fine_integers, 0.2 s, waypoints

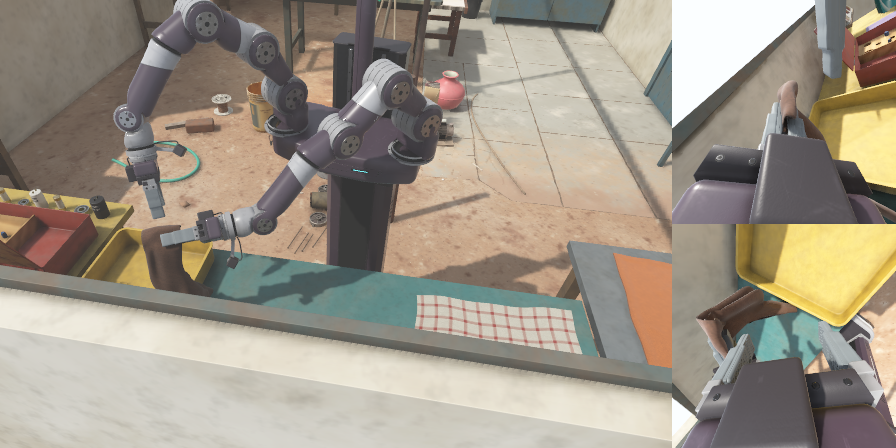R 465 -363 298, 28 26 -92, -70 -60 -39, 94. L 556 -272 300, 62 -78 -3, -55 -41 -73, 10. Base. Camera 1115 322 1032, -70 -23 -68, -34 94 3
46500,-36303,29810,-25205,11485,-2181,9356,55606,-27162,29957,14462,-16806,21489,1033,0,0,0

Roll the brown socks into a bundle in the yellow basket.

43693,-39333,27613,-25758,11325,-1914,9355,55912,-27291,35643,11465,-22390,23635,539,-5,-15,-2
